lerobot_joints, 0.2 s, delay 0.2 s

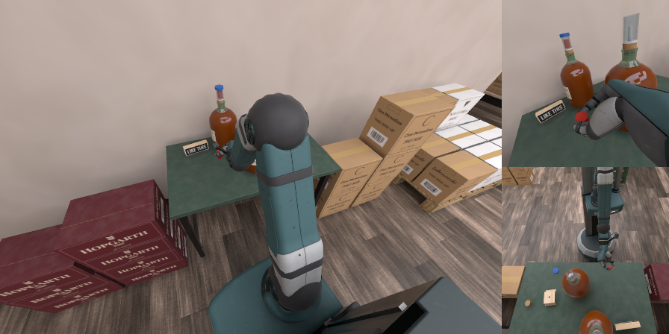R joints 7 21 126 -28 65, 643 -36 232, 63 47 -61, 59 -80 0, 9, tips 15 31 124, 15 65 125, 6 45 64. Torso joints 521. Camera 11 135 794, 61 -32 -72, -47 -88 0
{"j1.pos": 7.1, "j2.pos": 21.4, "j3.pos": 126.3, "j4.pos": -28.3, "j5.pos": 65.0, "grip.pos": 9, "thumb_x.pos": 15.2, "thumb_y.pos": 30.9, "thumb_z.pos": 124.1, "index_x.pos": 15.0, "index_y.pos": 64.9, "index_z.pos": 125.2, "middle_x.pos": 6.4, "middle_y.pos": 44.6, "middle_z.pos": 63.5, "t1.pos": 521.5}

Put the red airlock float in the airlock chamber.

{"j1.pos": 13.0, "j2.pos": 14.6, "j3.pos": 119.7, "j4.pos": -14.7, "j5.pos": 64.8, "grip.pos": 0, "thumb_x.pos": 16.2, "thumb_y.pos": 42.2, "thumb_z.pos": 121.3, "index_x.pos": 16.5, "index_y.pos": 53.6, "index_z.pos": 122.2, "middle_x.pos": 6.4, "middle_y.pos": 44.7, "middle_z.pos": 63.5, "t1.pos": 521.4}
